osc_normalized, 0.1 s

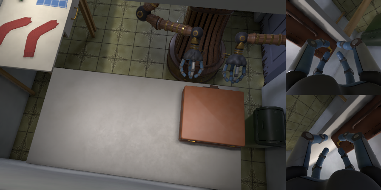R 591 -142 75, 78 1 -63, 63 1 78, 55, tips 0 -38 179, 37 0 179, 0 37 179, -38 0 179. L 593 147 72, 79 0 -61, -61 4 -79, 39, tips 0 29 178, 30 0 179, 0 -29 178, -29 1 178. Base. Camera 1275 -350 1477, -33 -7 -94, -14 99 -2

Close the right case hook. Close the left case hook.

[0.006, 0.019, -0.007, 0.003, -0.008, 0.004, 0.43, 0.000, 0.000, 0.000, 0.000, 0.000, 0.000, 0.000, 0.000, 0.000, 0.000, 0.000, 0.000, -0.002, 0.019, -0.008, -0.024, 0.000, 0.022, 0.60, 0.000, 0.000, 0.000, 0.000, 0.000, 0.000, 0.000, 0.000, 0.000, 0.000, 0.000, 0.000, 0.000, 0.000, 0.000]
